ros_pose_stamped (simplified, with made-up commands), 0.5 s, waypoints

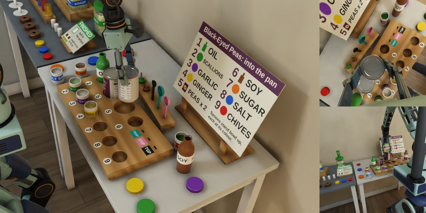R 491 12 180, 15 -14 -98, -70 -72 -1, 74. Base. Camera 21 -940 951, 41 64 -65, 86 -50 5
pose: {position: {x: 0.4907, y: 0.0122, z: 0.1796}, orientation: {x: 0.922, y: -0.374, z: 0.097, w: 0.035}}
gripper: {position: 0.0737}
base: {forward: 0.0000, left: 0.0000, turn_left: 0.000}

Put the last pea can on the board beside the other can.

pose: {position: {x: 0.4746, y: 0.0113, z: 0.1615}, orientation: {x: 0.919, y: -0.382, z: 0.093, w: 0.039}}
gripper: {position: 0.0661}
base: {forward: -0.0001, left: -0.0001, turn_left: 0.000}
